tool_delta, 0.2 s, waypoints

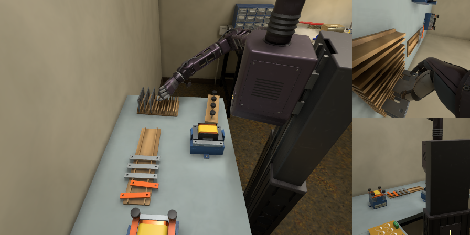R -81 585 835, -82 57 8, -10 0 -100, 31, tips 12 9 105, 12 69 105, 5 36 62, -8 34 56, -18 33 50. Base. Camera 662, 0 66 75, 100 -1 0

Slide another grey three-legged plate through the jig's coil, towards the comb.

R500500538500500500499t500500500i500500500m500500499r500500500l500500500 B500500500
